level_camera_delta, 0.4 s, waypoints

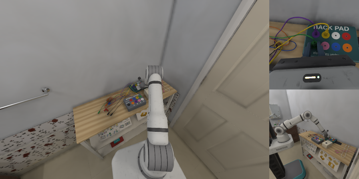R 17 739 818, -49 71 51, 72 0 70, 20. Base. Head -18 43. Camera 792, 0 68 73, 100 0 0

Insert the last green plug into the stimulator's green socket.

R526454475488507497500
